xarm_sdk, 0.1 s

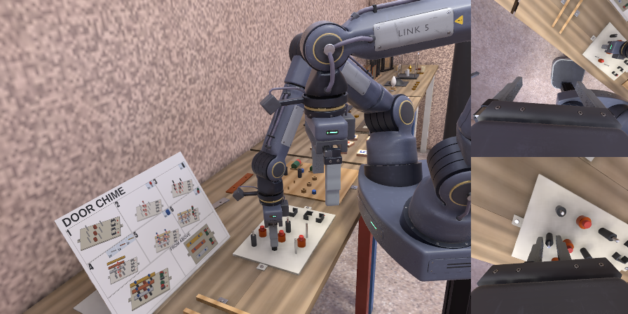R 431 -1 35, -1 0 -100, 1 -100 0, 25. L 350 304 358, 0 0 -100, 0 -100 0, 110. Base. Camera 464 883 651, 5 -92 -38, -100 -2 -9
right.set_servo_cartesian([431.1, -1.1, 35.4, -180.0, 0.4, 0.4])
right.set_gripper_position(196)
left.set_servo_cartesian([349.9, 303.7, 358.4, 180.0, 0.1, 0.0])
left.set_gripper_position(850)
base.move(0.0, 0.0, 0.0)

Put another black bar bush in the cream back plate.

right.set_servo_cartesian([429.8, -5.0, 62.2, -179.9, 0.4, 0.4])
left.set_servo_cartesian([349.8, 303.7, 358.4, 180.0, 0.2, 0.0])
